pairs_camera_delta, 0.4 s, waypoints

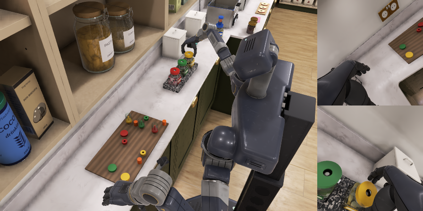R 206 -355 1726, 0 73 68, -82 -39 42, 68, tips 15 5 124, 24 88 126, 6 88 126, -10 41 65, -22 40 59. L -101 312 820, 0 73 68, 90 30 -32, 96, tips 15 12 123, 21 -106 124, 4 -106 125, -13 -107 122, -28 -104 102. Base. Camera 1047, 0 -73 -68

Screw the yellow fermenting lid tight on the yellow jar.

R: position x=+0 y=+0 z=+0 rotation rx=+0.0 ry=-1.9 rz=-2.0 grip=-14 thumb thumb_x=+0 thumb_y=+5 thumb_z=+0 index index_x=+0 index_y=-7 index_z=+0 middle middle_x=+0 middle_y=-9 middle_z=+0 ring ring_x=+0 ring_y=+0 ring_z=+0 little little_x=+1 little_y=-1 little_z=+0 | L: position x=+0 y=+0 z=+0 rotation rx=+0.1 ry=+0.0 rz=+0.0 | base forward=+0 left=+0 turn_left=+0.0
